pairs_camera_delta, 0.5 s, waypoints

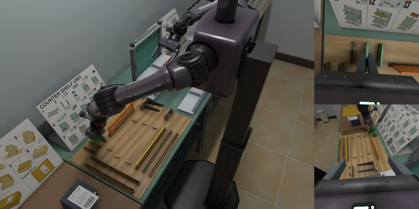R 26 -259 1467, -51 85 -11, -79 -42 45, 110. L -334 172 1367, -30 57 77, 49 -60 63, 5. Base. Camera 1137, 0 -72 -69

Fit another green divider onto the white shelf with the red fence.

R: position x=+0 y=+0 z=+0 | L: position x=+53 y=-136 z=-127 rotation rx=-0.2 ry=-3.1 rz=-2.8 grip=-5 | base forward=+0 left=+0 turn_left=+0.0
